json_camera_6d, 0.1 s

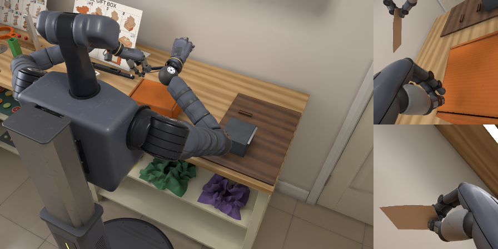R -1 -315 1409, 40 -16 90, 5 -98 -20, 0, tips 15 43 124, 23 54 125, 6 53 124, -10 43 56, -22 42 51. L -201 -222 1477, 18 68 71, -97 23 2, 0, tips 16 -42 125, 24 -55 126, 7 -51 126, -10 -41 66, -21 -39 60. Base. Camera 1815, 2 -71 -70
{"right": {"position": [-0.001, -0.315, 1.409], "rotation": [-0.917, -0.120, 0.379, 0.047, -0.979, -0.198], "gripper": 0.000, "thumb": [0.015, 0.043, 0.124], "index": [0.023, 0.054, 0.125], "middle": [0.006, 0.053, 0.124], "ring": [-0.010, 0.043, 0.056], "little": [-0.022, 0.042, 0.051]}, "left": {"position": [-0.201, -0.222, 1.477], "rotation": [0.150, 0.694, -0.704, -0.972, 0.233, 0.024], "gripper": 0.000, "thumb": [0.016, -0.042, 0.125], "index": [0.024, -0.055, 0.126], "middle": [0.007, -0.051, 0.126], "ring": [-0.010, -0.041, 0.066], "little": [-0.021, -0.039, 0.060]}, "base": [0.000, 0.000, 0.000]}

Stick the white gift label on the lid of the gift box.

{"right": {"position": [-0.035, -0.291, 1.403], "rotation": [-0.847, -0.205, 0.490, 0.086, -0.963, -0.254], "gripper": 0.000, "thumb": [0.016, 0.060, 0.116], "index": [0.022, 0.046, 0.122], "middle": [0.005, 0.044, 0.120], "ring": [-0.011, 0.042, 0.056], "little": [-0.022, 0.042, 0.051]}, "left": {"position": [-0.201, -0.222, 1.477], "rotation": [0.149, 0.694, -0.704, -0.972, 0.234, 0.024], "gripper": 0.001, "thumb": [0.015, -0.047, 0.123], "index": [0.023, -0.052, 0.124], "middle": [0.006, -0.049, 0.125], "ring": [-0.010, -0.041, 0.067], "little": [-0.021, -0.039, 0.060]}, "base": [0.000, 0.000, 0.000]}
